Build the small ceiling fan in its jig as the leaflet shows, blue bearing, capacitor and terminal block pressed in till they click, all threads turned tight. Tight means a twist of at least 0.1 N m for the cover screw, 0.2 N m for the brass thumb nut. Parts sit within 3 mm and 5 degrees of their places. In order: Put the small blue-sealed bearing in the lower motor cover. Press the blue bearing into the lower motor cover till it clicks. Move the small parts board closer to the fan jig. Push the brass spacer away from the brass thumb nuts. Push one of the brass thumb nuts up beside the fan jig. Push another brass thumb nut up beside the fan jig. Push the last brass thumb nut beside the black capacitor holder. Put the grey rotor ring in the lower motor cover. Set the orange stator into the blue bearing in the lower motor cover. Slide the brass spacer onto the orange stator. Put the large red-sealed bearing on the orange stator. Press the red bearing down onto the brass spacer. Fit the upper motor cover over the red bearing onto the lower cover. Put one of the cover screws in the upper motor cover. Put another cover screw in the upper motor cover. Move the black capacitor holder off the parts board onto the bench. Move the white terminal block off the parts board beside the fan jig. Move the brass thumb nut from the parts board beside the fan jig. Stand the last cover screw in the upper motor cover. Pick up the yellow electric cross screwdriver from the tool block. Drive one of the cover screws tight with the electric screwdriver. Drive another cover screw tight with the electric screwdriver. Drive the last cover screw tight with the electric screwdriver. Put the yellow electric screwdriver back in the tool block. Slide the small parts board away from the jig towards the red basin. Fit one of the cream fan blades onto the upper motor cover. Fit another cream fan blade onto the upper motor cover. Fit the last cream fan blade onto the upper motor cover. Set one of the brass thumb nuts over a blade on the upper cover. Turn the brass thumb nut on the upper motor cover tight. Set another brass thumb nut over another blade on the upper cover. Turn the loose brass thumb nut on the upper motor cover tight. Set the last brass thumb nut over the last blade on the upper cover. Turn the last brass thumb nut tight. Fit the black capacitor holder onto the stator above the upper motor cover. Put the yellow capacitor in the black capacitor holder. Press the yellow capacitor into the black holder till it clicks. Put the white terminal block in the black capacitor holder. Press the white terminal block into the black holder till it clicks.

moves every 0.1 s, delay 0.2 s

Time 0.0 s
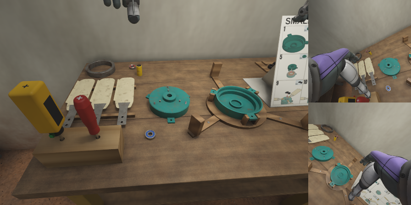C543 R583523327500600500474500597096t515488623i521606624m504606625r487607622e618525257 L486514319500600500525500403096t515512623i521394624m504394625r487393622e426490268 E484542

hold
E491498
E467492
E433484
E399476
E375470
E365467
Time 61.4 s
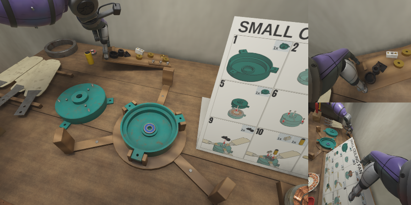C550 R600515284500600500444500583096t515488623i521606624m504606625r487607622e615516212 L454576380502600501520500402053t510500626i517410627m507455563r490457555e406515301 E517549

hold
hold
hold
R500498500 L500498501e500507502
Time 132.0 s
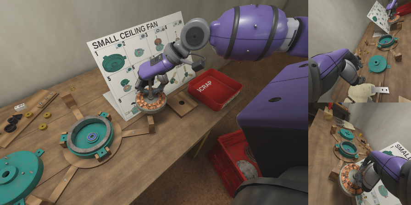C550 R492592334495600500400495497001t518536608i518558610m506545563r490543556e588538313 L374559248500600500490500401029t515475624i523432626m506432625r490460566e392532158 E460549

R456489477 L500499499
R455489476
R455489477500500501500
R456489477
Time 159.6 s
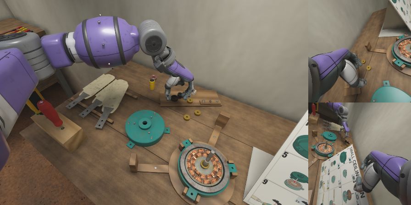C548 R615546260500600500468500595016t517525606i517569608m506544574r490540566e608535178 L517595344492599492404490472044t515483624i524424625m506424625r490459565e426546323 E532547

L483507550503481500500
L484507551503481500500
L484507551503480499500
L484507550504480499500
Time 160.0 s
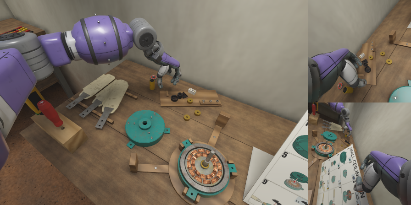C548 R615546260500600500467500595016t517525606i517569608m506544574r490540566e608535178 L510598365495600493415492447047t515484624i524422625m506422625r490460566e425546323 E532547

L484507551504480499500
L485507550503481499500e520500506
L485508550503481499500
L487517544503483500500
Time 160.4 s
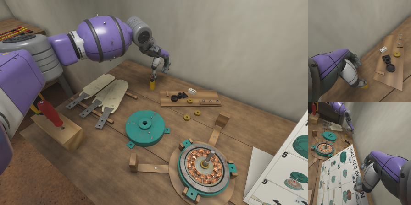C548 R615546260500600500468500595016t517525606i517569608m506544574r490540566e608535178 L504601387498600496434496425047t515484624i524422625m506422625r490460566e430548324 E532547

L490527533503487500500
L494530520502492500500
L498525509
L501515502
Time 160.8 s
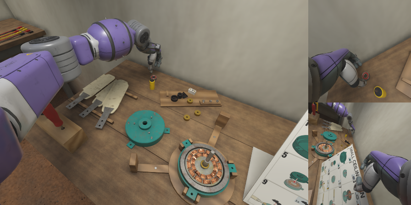C548 R615546260500600500468500595016t517525606i517569608m506544574r490540566e608535178 L498608405499600499454499411047t515484624i524422625m506422625r490460566e441550326 E532547

hold
L500501500
hold
hold
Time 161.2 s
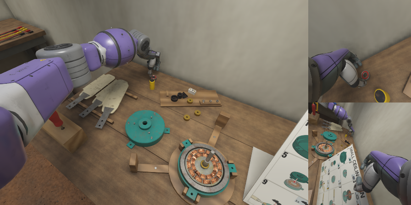C548 R615546260500600500467500595016t517525606i517569608m506544574r490540566e608535178 L498615407499600500456499410047t515484624i524422625m506422625r490460566e445553325 E532547

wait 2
L501507500500499499500
L501513500
L501517500
L501515500
L500512500
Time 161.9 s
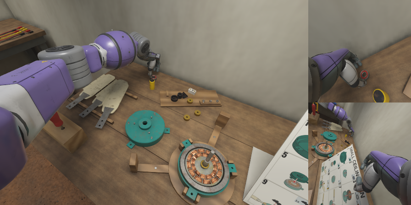C548 R615546260500600500467500595016t517525606i517569608m506544574r490540566e608535178 L498618407500600500457500410047t515484624i524422625m506422625r490460566e446554325 E532547

L500508500
L500505500
hold
hold
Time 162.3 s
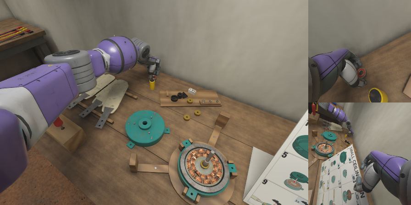C548 R615546260500600500467500595016t517525606i517569608m506544574r490540566e608535178 L498623407500600500457500410047t515484624i524422625m506422625r490460566e448557325 E532547

Lt500498500i500502500m500502500
Lt500492500i500508500m500508500
Lt500488500i500512500m500511500
Lt500489500i500512500m500511500
Lt500498500i500501500m500501500
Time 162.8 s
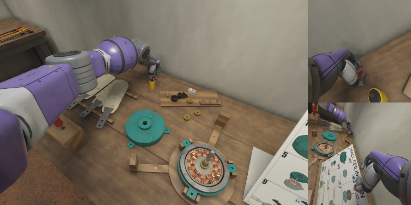C548 R615546260500600500467500595016t517525606i517569608m506544574r490540566e608535178 L498623407500600500457500410043t515482624i524424625m506425625r490460566e448557325 E532547

L500502500t500493498i499501499m500501499r500500498
Lt501487497i499503499m500504498r500500497
Li499505499
Lt501487497i499507498m500507498r500500497
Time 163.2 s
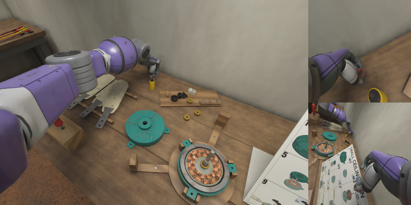C548 R615546260500600500467500595016t517525606i517569608m506544574r490540566e608535178 L498623407500600500457500410031t515477624i524431625m506431625r490460566e448557325 E532547

Li499508498r500500497
Lm500507498
Lr500500497
hold
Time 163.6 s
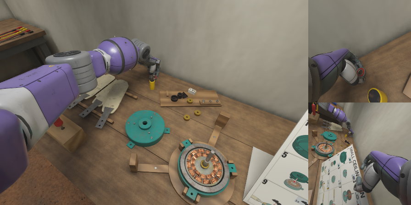C548 R615546260500600500467500595016t517525606i517569608m506544574r490540566e608535178 L498623407500600500457500410028t515474624i524432625m506432625r490460561e448557325 E532547

hold
L500497500r500499498
L499492500
L499483500
L500475499i499507499r500499498
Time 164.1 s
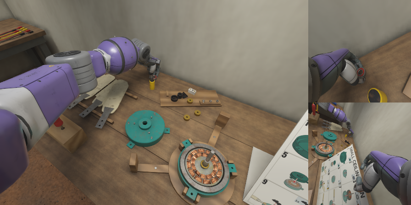C548 R615546260500600500467500595016t517525606i517569608m506543574r490540566e608535178 L498623407500600500457500410028t515475624i524432625m506432625r490459558e448557325 E532547

L501463497500502500500e484482502
L503457491500504500500e479479502
L507462476500508500500
L512474460500513500500
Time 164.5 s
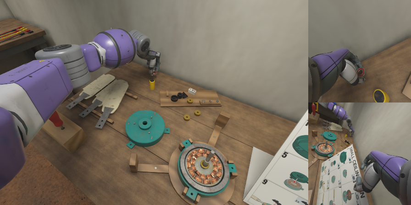C548 R615546260500600500467500595016t517525606i517569608m506544574r490540566e608535178 L498613406500600500456500410028t515475624i524432625m506432625r490458556e444552325 E532547

L515484452500517500500
L516488449499518500500
L517490448499519500500
L516490448499519500500
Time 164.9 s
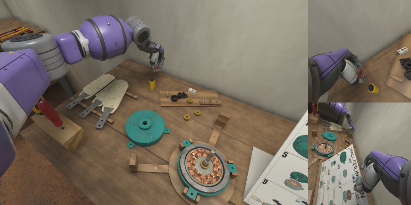C548 R615546260500600500467500595016t517525606i517569608m506544574r490540566e608535178 L502600393500600501442501419028t515475624i524432625m506432625r490458556e431547324 E532547

L516491447499519499500e485494495
L516490449499518499500
L517490448499518500500
L517490448499518500500
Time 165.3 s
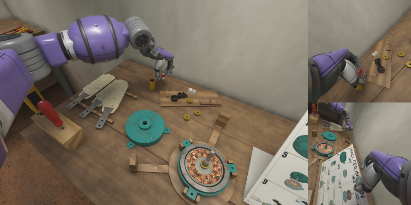C548 R615546260500600500467500595016t517525606i517569608m506544574r490540566e608535178 L508596371500600501423501437028t515475624i524432625m506432625r490458556e423546322 E532547

L517490448499519500500
L516490449499519500500
L516490450499518500500
L516490449499518500500e508496504
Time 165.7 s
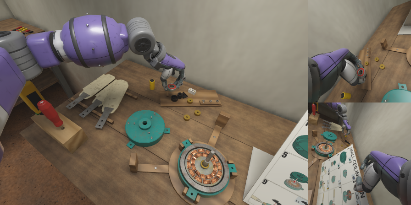C548 R615546260500600500467500595016t517525606i517569608m506544574r490540566e608535178 L515592349500600501409501459028t515475624i524432625m506432625r490458556e420545321 E532547

L517490448499518500500
L517490449500518500500
L516490450500518500500
L516490450499518500500
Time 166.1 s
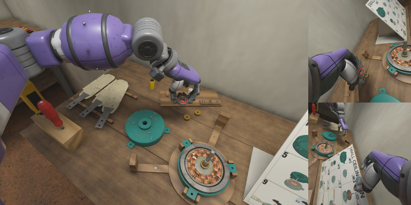C548 R615546260500600500467500595016t517525606i517569608m506544574r490540566e608535178 L521587328500600500401500484028t515475624i524432625m506432625r490458556e422543322 E532547

L516490450499517500500
L516490448499518500500
L516491451500517500500e530498508
L514495455500516500500e531499506
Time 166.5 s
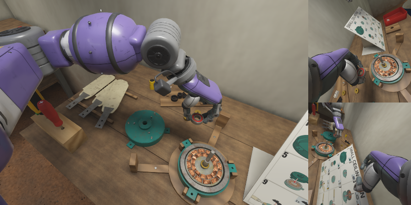C548 R615546260500600500467500595016t517525606i517569608m506544574r490540566e608535178 L527583307500600500400500509028t515475624i524432625m506432625r490458556e431544325 E532547

L509504470500511500500e520503503
L504512485499505500500e508507500
L501511496
hold
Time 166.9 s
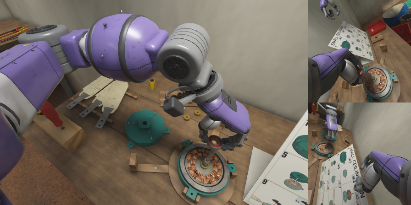C548 R615546260500600500467500595016t517525606i517569608m506543574r490540566e608535178 L532582289500600500405500530028t515475624i524432625m506432625r490458556e442544327 E532547

hold
hold
hold
hold
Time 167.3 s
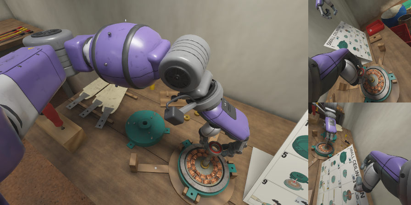C548 R615546260500600500467500595016t517525606i517569608m506544574r490540566e608535178 L533585288500600499405500531028t515475624i524432625m506432625r490458556e442546327 E532547

hold
L500504499499501500500t500488497r500499500
L500508499498501499500
L500510500
L500511500
L500516500
L500520500
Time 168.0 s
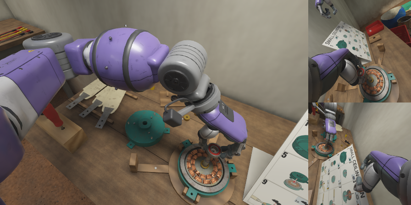C548 R615546260500600500467500595016t517525606i517569608m506544574r490540566e608535178 L533587288501600498405502532028t515475624i524432625m506432625r490457556e441548326 E532547

L500522500
L500522500
L500517500
L500510500
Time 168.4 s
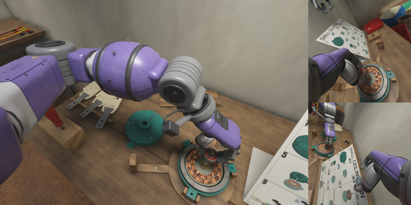C548 R615546260500600500468500595016t517525606i517569608m506543574r490540566e608535177 L533595288501600498405502532028t515475624i524432625m506432625r490457556e441552325 E532547

L500507500
L500505500
hold
L500501500
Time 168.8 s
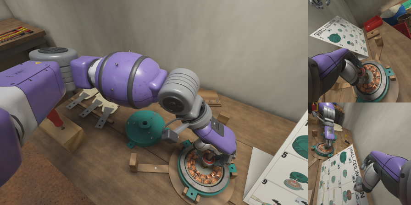C548 R615546260500600500467500595016t517525606i517569608m506544574r490540566e608535178 L533601288501600498405502532028t515475624i524432625m506432625r490457556e440555324 E532547

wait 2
Lt500494499i500503499m500503499
Lt500499500i500500501m500501500
Lt500501500i500499500m500499500
Lt500501500i500498500m500498500
Lt500502500i500498500m500497500
Lt500503500i500497500m500497500
hold
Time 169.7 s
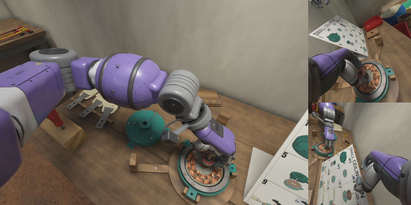C548 R615546260500600500467500595016t517525606i517569608m506544574r490540566e608535178 L533601288501600498405502532032t515477624i524430626m506430625r490457556e440555324 E532547

Lt500501500i500497500r500502504
Lm500499500r500501505
Lr500501505
L501498500500500502500r500501506
L501494500499500504500t500501500
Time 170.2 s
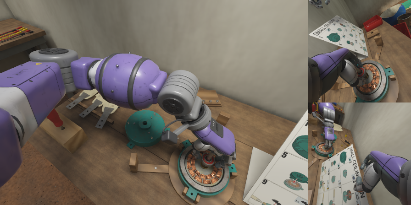C548 R615546260500600500467500595016t517525606i517569608m506544574r490540566e608535178 L533601288501600498405502532037t515479624i524427626m506428625r490458559e440555324 E532547

L502492500499500506500r500501504
L502492500500500507500
L502493500500501505500
hold
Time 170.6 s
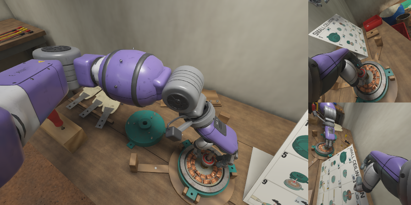C548 R615546260500600500468500595016t517525606i517569608m506544574r490540566e608535178 L533599288496600497405497532038t515480624i524426626m506427625r490460565e443554325 E532547

L500499501500500501500
hold
Lt501495500i500508499m500505500
Lt501489500i500513499m500511500
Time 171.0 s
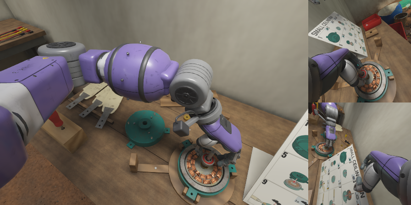C548 R615546260500600500467500595016t517525606i517569608m506544574r490540566e608535178 L533598288491600497406493532038t514480624i524426626m506427625r490460566e446552326 E532547

Lt500489500i500513499m500512500
Lt500490500i500505500m500505500
Lt500497500i500503500m500504500
Lt500498500
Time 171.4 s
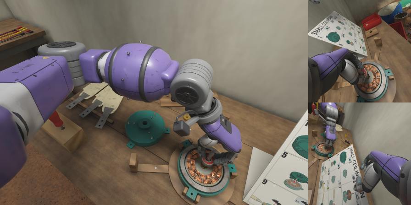C548 R615546260500600500467500595016t517525606i517569608m506543574r490540566e608535178 L533598288491600497406492532019t515471624i524438625m506437625r490460566e446552326 E532547

hold
Lt500494498i499503499m500504498r500500498
L500502500t500499500i499500500m500501500r500500501
L500505500t500496499i500501500m500502500r500500499
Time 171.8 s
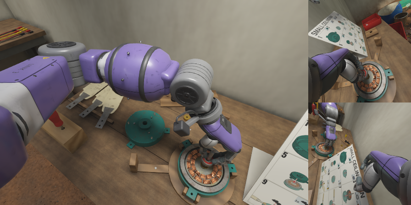C548 R615546260500600500467500595016t517525606i517569608m506543574r490540566e608535178 L533598288491600497406492532012t515467624i524441625m506440625r490460566e446552326 E532547

L500507500t501493498i500503499m500503499r500500498
L500508499t501490497i500504499m500504498r500500497
L500509500t500501501i500498501m500497501r500500502
L500511500m500495502r500500503e500502500
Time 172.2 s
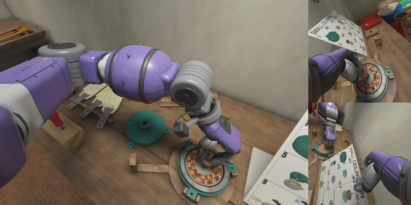C548 R615546260500600500467500595016t517525606i517569608m506543574r490540566e608535178 L533599288491600497406493532007t515465624i523442625m506443624r490460565e446553326 E532547

L500512500i501495502m500493503
L500513500t500502501i501493502m501493503
L499512500m501493503
L499510500i501492503
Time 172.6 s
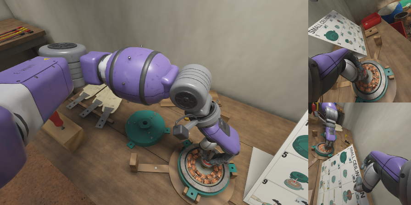C548 R615546260500600500467500595016t517525606i517569608m506544574r490540566e608535178 L533600288492600497406493532006t515466624i523445624m506444623r490460566e446553326 E532547

Li501492502m500493503
Li501492502m500494503
Li502491502
hold
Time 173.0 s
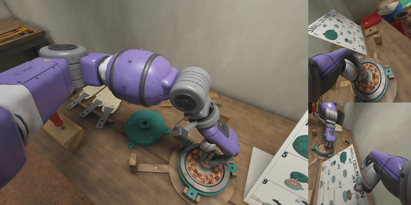C548 R615546260500600500468500595016t517525606i517569608m506544574r490540566e608535178 L533602288492600497406493532009t515466625i523443625m506441625r490460566e446553326 E532547

Lt499501500i502493502
L499509500
L499512500i501494502m501495503
L499515500t499500500
